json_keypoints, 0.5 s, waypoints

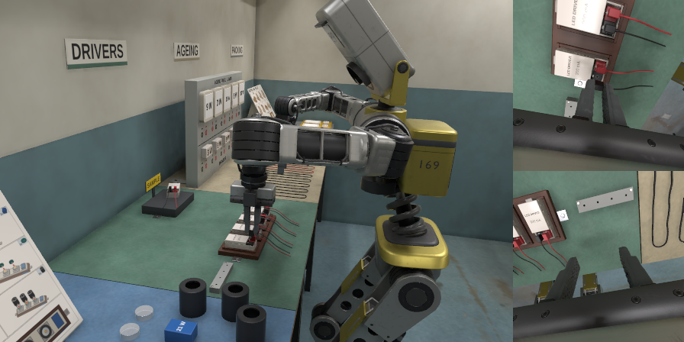R 329 -226 153, 0 0 -100, 1 -100 0, 58. L 354 119 82, 0 0 -100, -100 0 0, 13. Base. Camera 148 1097 545, 19 -94 -29, -98 -21 4
{"right": {"points": [329.1, -226.7, 272.7, 328.7, -187.6, 152.8, 329.2, -265.3, 152.6]}, "left": {"points": [353.8, 118.8, 202.2, 337.4, 118.9, 82.1, 370.2, 118.9, 82.2]}, "base": [0.0, 0.0, 0.000]}

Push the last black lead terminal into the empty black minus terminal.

{"right": {"points": [329.5, -230.8, 272.4, 329.2, -192.0, 152.3, 329.6, -269.8, 152.4]}, "left": {"points": [354.0, 119.0, 197.6, 344.0, 119.1, 77.6, 364.0, 119.1, 77.6]}, "base": [0.1, 0.0, 0.000]}
